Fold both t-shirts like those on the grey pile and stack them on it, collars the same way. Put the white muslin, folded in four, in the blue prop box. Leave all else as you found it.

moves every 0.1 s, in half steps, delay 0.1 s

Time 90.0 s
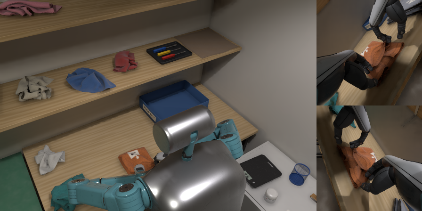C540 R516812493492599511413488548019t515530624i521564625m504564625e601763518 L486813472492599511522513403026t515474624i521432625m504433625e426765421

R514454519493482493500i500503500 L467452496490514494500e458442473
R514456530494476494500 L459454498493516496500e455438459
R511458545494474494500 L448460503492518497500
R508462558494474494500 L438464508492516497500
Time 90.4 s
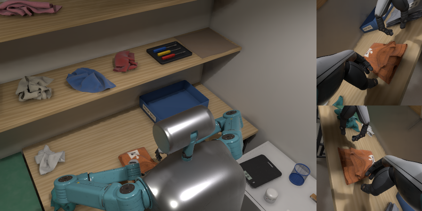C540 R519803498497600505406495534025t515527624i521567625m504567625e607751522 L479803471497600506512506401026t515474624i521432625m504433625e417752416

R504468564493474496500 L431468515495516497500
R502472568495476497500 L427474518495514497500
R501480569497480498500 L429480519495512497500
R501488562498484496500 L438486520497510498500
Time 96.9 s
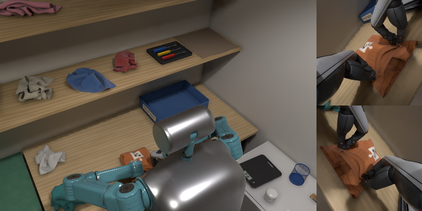C540 R509818499500600500424500565000t515539625i522552626m504544624e591761521 L481818481500600500526500403000t514458626i522450625m504452626e423758422

Rm501494496 Lm502512493
Rt505533482i496473486 Lt506465482
Li496522488
hold
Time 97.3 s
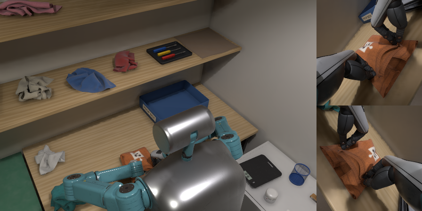C540 R509818499500600500424500565000t515542624i522552626m504541622e591761521 L481818481500600500526500403000t513453624i522453624m503453625e423758422

hold
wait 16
R498486503 L498488503
R496472507 L496474507498500499500
R494464510500502500500e492476512 L494464510
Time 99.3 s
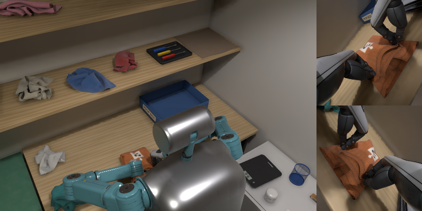C540 R509816499500600500424500564000t515542624i522552626m504541622e591761521 L480817482500600500526500403000t513453624i522453625m504453625e423758423

R493462515 L490460512
R490460515 L488460516
R489460517 L486460517
R487462520 L485462519t502504501i499497501m501497500
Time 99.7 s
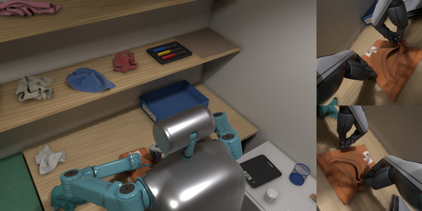C540 R507808502500600500424500565000t515542624i522552626m504541622e590756523 L478808485500600500526500403000t513453624i522453625m504453625e421753424

R486466522 L484464521e493472507
R486470522 L484470521500498500500t502503500e495472508
R488476519 L488476519t502500499
R492486512 L494486510t502496498i500504498m500501499
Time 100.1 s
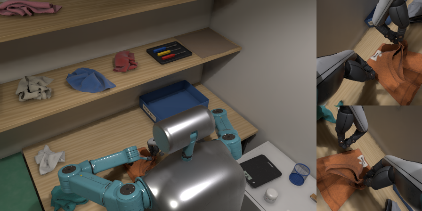C540 R504801506500600500424500565000t515542624i522552626m504541622e588752525 L475801489500600500527500404000t514456624i521449626m504450625e420748425

Lt502495498
L499500502t501498499i500502499m499499500
R500500500 Lt501498499
hold
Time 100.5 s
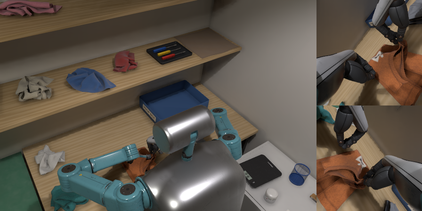C540 R504800507500600500424500565000t515542624i522552626m504541622e588751526 L475800490500600500526500404000t514456624i522449625m504450625e420746425

L501502498i500501499
L510506495502498501500t501503500i500497500m499495501
L521510490506498502500t500512500i501489501m500489501
L526514488508496503500t500517501i502486501m500488501
L527520487508494503500t500514500i500487500m501488500
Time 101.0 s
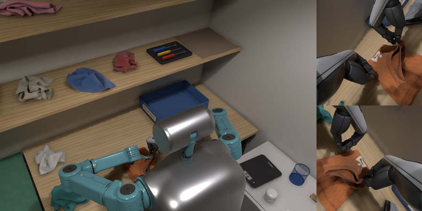C540 R504800507500600500424500565000t515542624i522552626m504541622e588751526 L477801489500600502527502404000t514460623i522445626m503445625e421748426

L529524485508494503500t501508500i499493500
L525526483507494504500t501503500
L521528482507494504500i499500500m500499500
L517532480508492503500
